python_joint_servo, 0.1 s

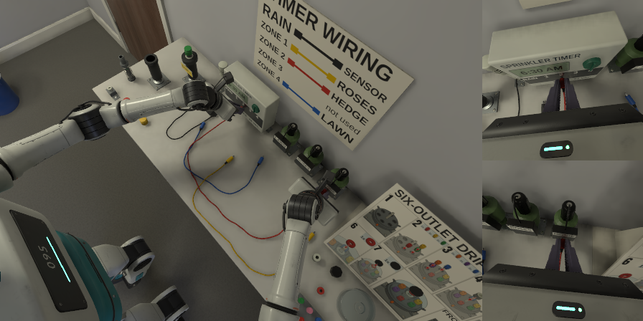R joints 74 27 -76 63 -127 58 38, 741 -206 68, 61 3 -79, 4 -100 0, 11. L joints 62 19 -50 63 -147 71 34, 734 199 66, 59 2 -81, 4 -100 0, 12. Torso joints 327. Base. Camera 370 -241 875, 28 31 -91, 77 -63 2
right.servo_j([1.297, 0.472, -1.322, 1.094, -2.222, 1.019, 0.661])
right.gripper.move(0.011)
left.servo_j([1.090, 0.336, -0.877, 1.097, -2.565, 1.239, 0.594])
left.gripper.move(0.012)
torso.move(0.327)
base.move(0.000, 0.000, 0.000)

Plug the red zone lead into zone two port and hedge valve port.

right.servo_j([1.298, 0.437, -1.319, 1.020, -2.227, 0.974, 0.634])
right.gripper.move(0.000)
left.servo_j([1.110, 0.307, -0.881, 1.018, -2.573, 1.182, 0.571])
left.gripper.move(0.000)
